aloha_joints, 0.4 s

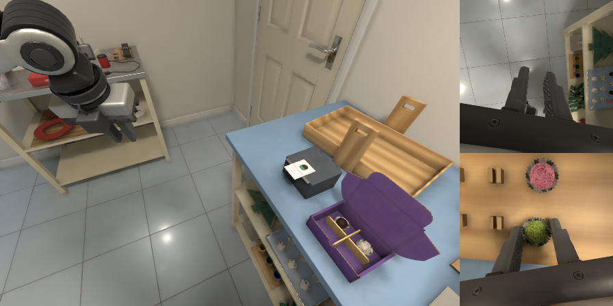R joints 88 76 -123 71 -93 69 -47, 332 -607 27, -22 -22 -95, -72 70 0, 34. L joints 128 62 -123 125 88 -76 72, 412 260 245, 31 6 -95, 19 -98 0, 20. Torso joints 478. Base. Camera 121 9 513, 70 8 -71, 11 -99 0
[2.236, 1.087, -2.140, 2.188, 1.529, -1.323, 1.248, 0.18, 1.542, 1.327, -2.147, 1.243, -1.631, 1.202, -0.823, 0.31, 0.478, 0.000, 0.000, 0.000]

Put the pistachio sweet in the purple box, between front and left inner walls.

[2.237, 1.088, -2.140, 2.189, 1.529, -1.323, 1.248, 0.18, 1.596, 1.366, -2.125, 1.289, -1.664, 1.269, -0.820, 0.29, 0.478, 0.000, 0.000, 0.000]
